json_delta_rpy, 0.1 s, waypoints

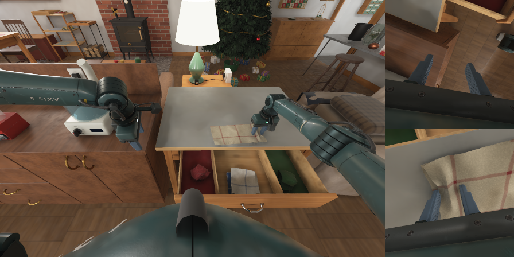R 627 -345 774, 9 0 -100, -7 100 -1, 36. L 438 188 942, 21 2 -98, -97 -10 -21, 62. Base. Head 0 45. Camera 110 0 1320, 71 0 -71, 0 -100 0

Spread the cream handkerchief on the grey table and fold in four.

{"right": {"position": {"x": -1.3, "y": 6.3, "z": -4.0}, "rotation": {"roll": 0.4, "pitch": 0.2, "yaw": 0.0}, "grip": 0.22}, "left": {"position": {"x": 0.9, "y": -0.2, "z": -0.2}}, "base": {"forward": 0.0, "left": 0.1, "turn_left": 0.0}, "head": {"pan": 0.0, "tilt": 0.2}}
